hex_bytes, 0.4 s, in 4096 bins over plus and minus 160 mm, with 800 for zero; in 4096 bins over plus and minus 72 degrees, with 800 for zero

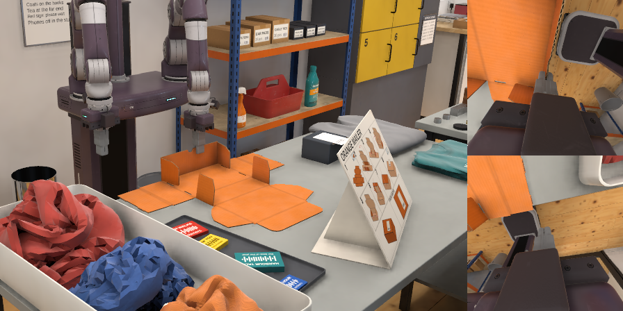R -351 580 1600, 0 100 0, -69 0 -72, 0. L -94 657 1847, 1 100 -1, -70 2 72, 3. Base. Camera 731, 1 34 94, 100 -3 0

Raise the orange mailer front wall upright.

A6C67183A8007FA59B9308077B17FE800800800FFD800800800
